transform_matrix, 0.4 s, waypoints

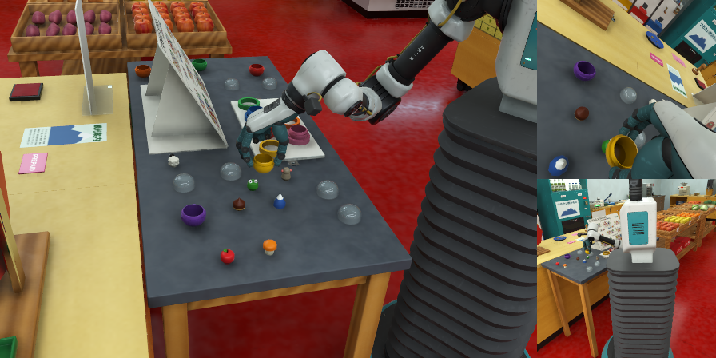R 399 -406 895, 0 0 -100, 65 -76 0, 41, tips 15 17 124, 24 73 125, 7 74 125, -10 42 56, -22 42 51. Base. Camera 1119 211 1463, -64 -54 -55, -66 75 5
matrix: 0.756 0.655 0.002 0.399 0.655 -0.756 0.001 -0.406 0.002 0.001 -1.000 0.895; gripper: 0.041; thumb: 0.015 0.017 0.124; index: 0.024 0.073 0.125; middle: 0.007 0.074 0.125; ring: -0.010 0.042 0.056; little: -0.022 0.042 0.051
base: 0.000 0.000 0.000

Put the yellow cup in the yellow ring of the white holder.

matrix: 0.756 0.654 0.004 0.398 0.654 -0.756 -0.001 -0.405 0.003 0.003 -1.000 0.897; gripper: 0.026; thumb: 0.016 0.032 0.122; index: 0.023 0.066 0.124; middle: 0.006 0.068 0.123; ring: -0.011 0.042 0.056
base: -0.041 -0.019 -0.165
